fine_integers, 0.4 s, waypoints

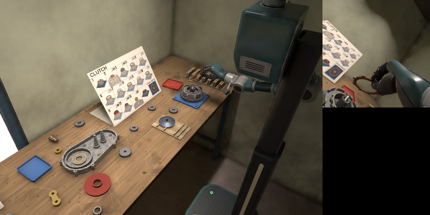R 370 -260 171, 85 -12 -52, 53 7 84, 0, tips 15 40 124, 24 53 125, 6 53 125, -10 43 56, -22 42 51. Base. Camera -135 881 861, 45 -65 -61, -81 -58 2
36991,-26045,17132,15588,15714,7444,0,1512,3982,12391,2385,5310,12497,649,5292,12535,-1009,4309,5581,-2185,4157,5059,0,0,0

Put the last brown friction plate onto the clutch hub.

36390,-24093,14011,13153,13257,11119,0,1614,5265,11985,2258,4645,12309,582,4682,12172,-1041,4249,5607,-2130,4115,5146,-4,-3,0
